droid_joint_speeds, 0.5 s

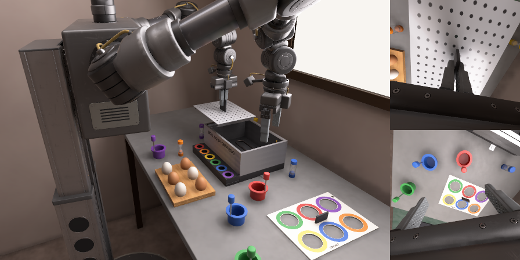R joints 122 24 -126 116 -58 18 -138, 481 -200 1094, 0 0 -100, 70 71 0, 110. L joints 104 34 -115 107 -71 7 81, 505 258 1018, -1 0 -100, 99 17 -1, 6. Torso joints 823. Base. Camera 68 -877 1459, 23 87 -43, 96 -27 -2

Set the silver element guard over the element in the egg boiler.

[0.00, 0.00, 0.00, 0.00, 0.00, 0.01, 0.00, 0.00, -0.06, -0.57, 0.11, -0.43, -0.02, 0.13, 0.17, 1.00, -0.002, 0.000, 0.000, 0.000]
